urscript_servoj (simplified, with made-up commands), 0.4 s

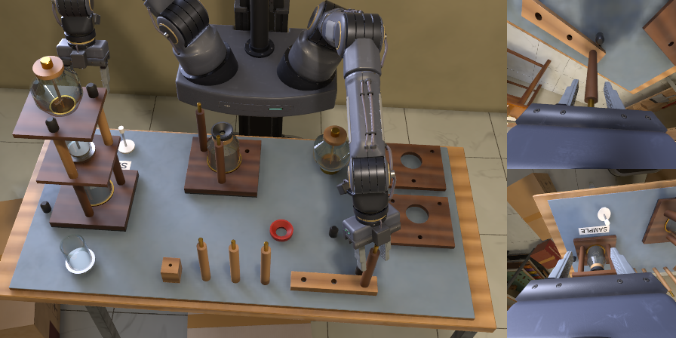R joints -51 -33 -54 117 -48 71 7, 315 -399 238, 26 0 -96, 0 100 0, 72. L joints -8 54 -21 53 -14 55 31, 697 294 154, 30 17 -94, -50 86 0, 48. Torso joints 505. Base. Camera 1317 86 1280, -60 -5 -80, -7 100 0
right: servoj([-0.8983, -0.5806, -0.9423, 2.0427, -0.8427, 1.2467, 0.1194])
right: rq_move(89)
left: servoj([-0.1353, 0.9421, -0.3714, 0.9268, -0.2363, 0.9634, 0.5374])
left: rq_move(144)
set_torso([0.505])
set_base([0.000, 0.000, 0.0000])

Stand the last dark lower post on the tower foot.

left: servoj([-0.1311, 0.9475, -0.3707, 0.9256, -0.2361, 0.9578, 0.5363])
left: rq_move(237)
set_base([0.000, 0.000, 0.0001])
